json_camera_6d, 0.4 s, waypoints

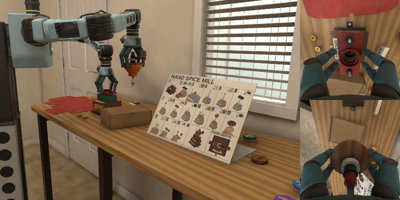R -83 -172 1282, -1 98 21, 74 -14 66, 76, tips 19 -45 131, 19 47 131, -19 47 131, -19 -45 131. L -248 -58 1527, 0 98 21, 75 -14 65, 61, tips 19 39 131, 19 -39 131, -19 -38 131, -19 38 131. Base. Camera 406, 1 -98 -21
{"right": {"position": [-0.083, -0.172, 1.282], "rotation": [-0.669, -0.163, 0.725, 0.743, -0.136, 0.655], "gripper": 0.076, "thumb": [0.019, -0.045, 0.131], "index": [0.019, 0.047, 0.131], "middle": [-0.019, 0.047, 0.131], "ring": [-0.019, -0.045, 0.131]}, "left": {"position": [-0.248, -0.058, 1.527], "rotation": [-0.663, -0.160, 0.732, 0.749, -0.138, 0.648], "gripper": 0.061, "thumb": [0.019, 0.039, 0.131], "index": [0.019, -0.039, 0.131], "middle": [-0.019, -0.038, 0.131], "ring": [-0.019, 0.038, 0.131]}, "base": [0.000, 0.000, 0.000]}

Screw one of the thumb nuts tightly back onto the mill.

{"right": {"position": [-0.083, -0.174, 1.282], "rotation": [-0.669, -0.162, 0.725, 0.743, -0.137, 0.655], "gripper": 0.061, "thumb": [0.018, -0.017, 0.128], "index": [0.025, 0.004, 0.122], "middle": [-0.013, 0.005, 0.122], "ring": [-0.014, -0.005, 0.122]}, "left": {"position": [-0.276, -0.084, 1.477], "rotation": [-0.767, -0.121, 0.630, 0.641, -0.164, 0.750], "gripper": 0.062, "thumb": [0.019, 0.038, 0.131], "index": [0.019, -0.039, 0.131], "middle": [-0.019, -0.039, 0.131], "ring": [-0.019, 0.039, 0.131]}, "base": [0.000, 0.000, 0.000]}
